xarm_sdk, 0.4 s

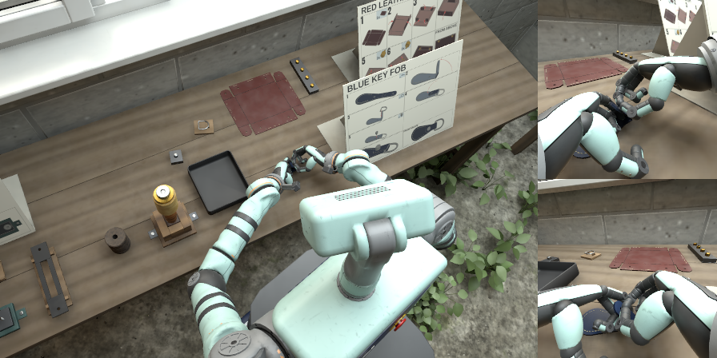R 428 -259 27, 29 68 -67, 92 -39 0, 0, tips 14 33 90, 17 42 91, 5 36 58. L 400 -257 4, -37 -62 -70, -88 48 4, 28, tips 13 -11 91, 13 -67 91, 5 -37 62. Base. Camera 83 270 1199, 27 -34 -90, -65 -76 9
right.set_servo_cartesian([428.2, -259.5, 26.7, -179.7, -47.6, 66.8])
right.set_gripper_position(0)
right.move_thumb(14.5, 33.2, 89.7)
right.move_index(16.6, 42.2, 91.1)
right.move_middle(5.5, 36.4, 57.5)
left.set_servo_cartesian([400.3, -256.7, 4.1, 176.7, -45.8, -116.2])
left.set_gripper_position(298)
left.move_thumb(13.1, -11.0, 90.6)
left.move_index(13.1, -67.0, 90.9)
left.move_middle(5.2, -36.7, 62.4)
base.move(0.0, 0.0, 0.0)

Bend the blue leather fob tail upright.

right.set_servo_cartesian([428.8, -258.0, 25.3, -179.6, -47.6, 66.7])
right.set_gripper_position(1)
right.move_thumb(14.6, 34.3, 89.4)
right.move_index(16.4, 40.6, 90.1)
right.move_middle(5.5, 36.4, 57.4)
left.set_servo_cartesian([400.0, -256.6, 0.0, 175.8, -45.7, -115.8])
left.set_gripper_position(327)
left.move_thumb(13.0, -11.1, 91.0)
left.move_index(11.1, -71.5, 92.9)
left.move_middle(5.4, -36.7, 63.0)
